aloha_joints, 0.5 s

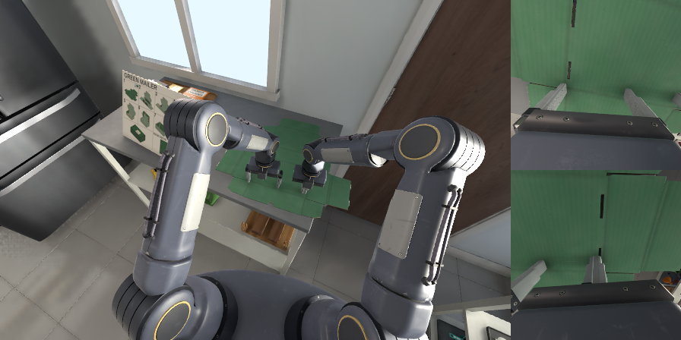R joints -5 51 7 92 -36 46 43, 508 -118 16, 0 0 -100, -10 -99 0, 0. L joints -23 58 -8 83 -17 47 25, 525 45 16, 0 0 -100, -10 -100 0, 110. Torso joints 578. Base. Head 8 52. Camera 49 10 705, 61 9 -79, 14 -99 0
[-0.396, 1.016, -0.147, 1.444, -0.292, 0.816, 0.428, 1.00, -0.087, 0.897, 0.121, 1.602, -0.635, 0.810, 0.750, 0.00, 0.578, 0.000, 0.000, 0.000, 0.141, 0.906]

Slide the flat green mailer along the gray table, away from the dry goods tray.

[-0.316, 1.105, -0.112, 1.137, -0.304, 0.925, 0.269, 1.00, -0.055, 0.882, 0.092, 1.500, -0.636, 0.816, 0.725, 0.00, 0.578, 0.000, 0.000, 0.000, 0.140, 0.905]
